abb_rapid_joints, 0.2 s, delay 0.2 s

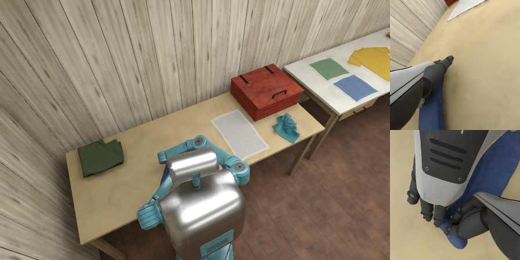R joints 85 -8 -117 62 75 -78 -43, 498 -53 830, 44 -74 -51, -26 43 -86, 1, tips 17 34 125, 22 51 126, 2 49 124. L joints 29 9 -59 106 7 -80 32, 392 -37 810, -4 2 -100, -85 52 5, 31, tips 56 -104 74, 27 -144 96, 5 -155 100. Torso joints 318. Base. Camera -370 174 2299, 57 -24 -78, -43 -90 -4
T_ROB_R: MoveAbsJ [85.4,-8.2,-117.1,61.6,74.8,-78.3,-42.9], vmax, fine, tool0;
T_ROB_R: g_MoveTo 1.4;
T_ROB_R: Set_thumb [16.8,34.0,125.3];
T_ROB_R: Set_index [21.6,51.3,126.0];
T_ROB_R: Set_middle [1.9,49.4,123.8];
T_ROB_L: MoveAbsJ [29.2,9.4,-58.5,106.3,7.4,-79.7,31.5], vmax, fine, tool0;
T_ROB_L: g_MoveTo 30.7;
T_ROB_L: Set_thumb [55.6,-103.9,74.4];
T_ROB_L: Set_index [26.8,-143.8,96.4];
T_ROB_L: Set_middle [5.4,-155.4,99.9];
Set_torso [318.3];
Set_base [0.0,0.0,0.0];

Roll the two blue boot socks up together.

T_ROB_R: MoveAbsJ [84.0,-6.8,-113.3,62.2,71.4,-81.1,-43.9], vmax, fine, tool0;
T_ROB_R: g_MoveTo 40.6;
T_ROB_R: Set_thumb [14.7,17.1,124.6];
T_ROB_R: Set_index [21.2,74.4,126.1];
T_ROB_R: Set_middle [3.6,74.1,124.7];
T_ROB_L: MoveAbsJ [29.2,9.3,-58.4,105.8,7.9,-80.0,31.6], vmax, fine, tool0;
T_ROB_L: g_MoveTo 27.7;
T_ROB_L: Set_thumb [54.7,-103.9,74.4];
T_ROB_L: Set_middle [2.3,-149.5,105.8];
